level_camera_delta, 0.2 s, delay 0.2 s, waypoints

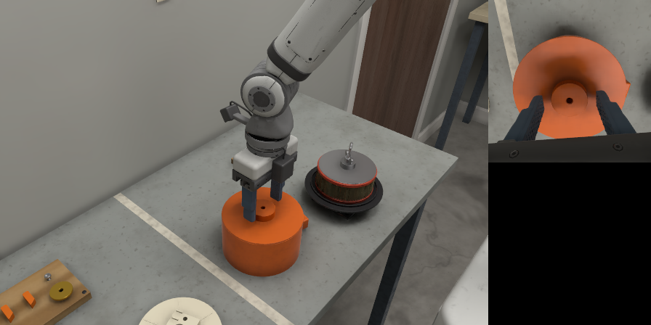R 40 523 577, -1 100 0, 66 0 75, 62. Base. Camera 632, 1 60 80, 100 -1 0

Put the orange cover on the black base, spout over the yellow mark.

R500509499500500500500 B500500500
